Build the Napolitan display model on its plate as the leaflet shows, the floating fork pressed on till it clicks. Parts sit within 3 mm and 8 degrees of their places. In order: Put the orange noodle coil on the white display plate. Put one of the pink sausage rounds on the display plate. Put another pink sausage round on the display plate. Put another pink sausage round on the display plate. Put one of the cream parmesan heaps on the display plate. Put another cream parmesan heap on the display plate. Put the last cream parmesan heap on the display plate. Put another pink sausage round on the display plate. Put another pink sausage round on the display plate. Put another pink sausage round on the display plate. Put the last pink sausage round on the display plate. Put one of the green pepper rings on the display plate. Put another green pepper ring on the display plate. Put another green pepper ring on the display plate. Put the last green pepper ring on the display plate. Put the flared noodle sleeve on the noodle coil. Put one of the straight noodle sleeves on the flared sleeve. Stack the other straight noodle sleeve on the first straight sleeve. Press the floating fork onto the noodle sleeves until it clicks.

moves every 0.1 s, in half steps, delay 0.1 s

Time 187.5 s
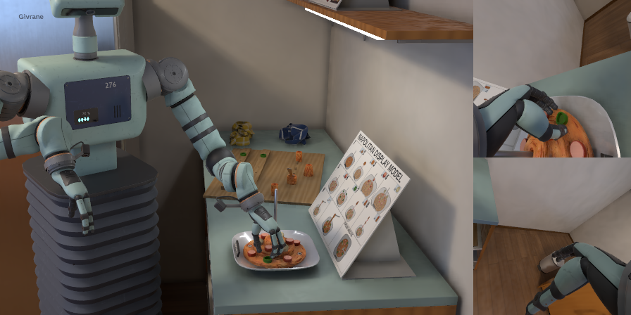C519 R413632539500600500559500419081t513490603i518589604m503590605e326595540 L515670584503600501421501562030t513482604i518440605m503439606e484644670

L451440556501496499500
L456448574501490499500e463524531
L474464590501482501500e462524541
L494478601501476501500e460522550
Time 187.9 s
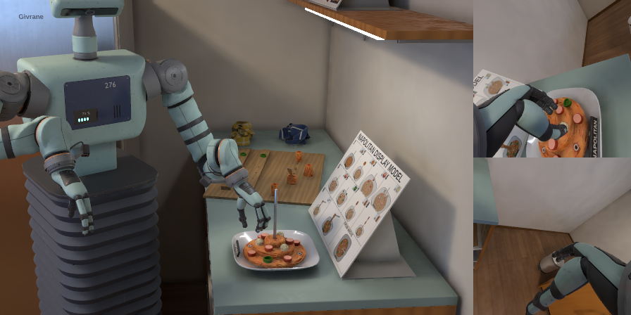C519 R413632539500600500559500419081t513490603i518589604m503590605e326595540 L507660597503600501418502558030t513482604i518439605m503439606e479648675

L512490606501472501500e460516555
L519498607501470501500t500501500i500499500e463510558
L523502605503468500500e467506559
L526502605503468500500e470502559
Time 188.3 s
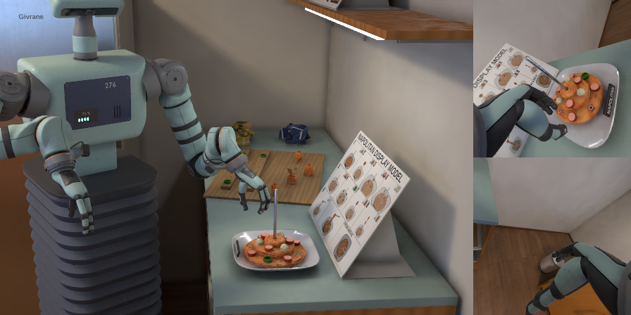C519 R413632539500600500559500419081t513490603i518589604m503590605e326595540 L509658619502600501408501539031t513482604i518439605m503439606e470651689

L526504605501468501500e470498559
L526504605500468500500m501499500
L527504606501468499500
L527504606503468500500
